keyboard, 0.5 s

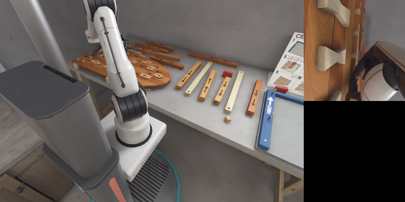R -179 505 1047, 73 67 9, -12 0 99, 1, tips 25 48 155, 26 78 158, 9 62 96, -14 58 85, -30 57 77. Base. Camera 1409, -1 69 73, 100 1 0

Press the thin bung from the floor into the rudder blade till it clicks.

> r6 w1 x1 middle 0 2 -4 ring 0 2 -4 little -1 2 -4
